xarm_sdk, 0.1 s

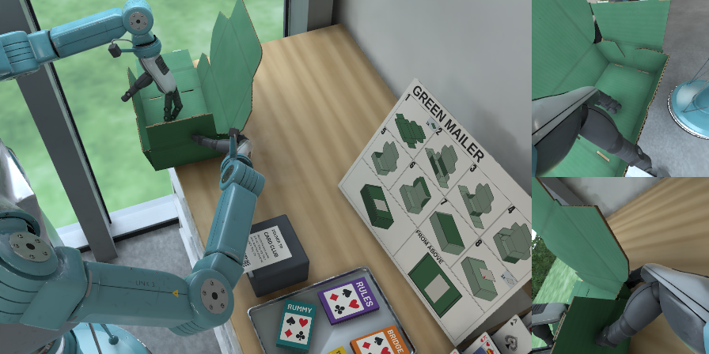R 544 53 892, -18 96 -20, 84 4 -54, 90, tips 15 -8 123, 21 98 125, 4 98 125. L 485 248 861, -44 15 -89, -50 77 38, 96, tips 22 12 123, 21 -100 126, 4 -98 126. Base. Camera 96 -745 1908, 37 49 -79, 80 -60 -1
right.set_servo_cartesian([544.2, 53.3, 891.6, -110.6, -54.6, 27.6])
right.set_gripper_position(800)
right.move_thumb(14.9, -7.6, 123.0)
right.move_index(20.9, 97.8, 125.4)
right.move_middle(4.4, 97.8, 125.3)
left.set_servo_cartesian([484.7, 247.7, 860.8, 156.6, -15.2, -140.5])
left.set_gripper_position(850)
left.move_thumb(22.4, 12.2, 123.2)
left.move_index(20.6, -100.4, 125.9)
left.move_middle(4.1, -98.1, 125.7)
base.move(0.0, 0.0, 0.0)

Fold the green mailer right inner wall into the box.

right.set_servo_cartesian([543.9, 61.2, 895.1, -109.0, -51.7, 19.2])
right.set_gripper_position(762)
right.move_thumb(16.9, -4.1, 124.0)
right.move_index(21.0, 96.5, 125.5)
right.move_middle(4.0, 97.1, 125.4)
left.set_servo_cartesian([485.3, 249.1, 856.2, 156.9, -15.7, -141.9])
left.move_thumb(15.5, 9.8, 123.8)
left.move_index(21.0, -102.2, 125.7)
left.move_middle(4.0, -104.2, 125.7)
base.move(0.0, 0.2, 0.0)
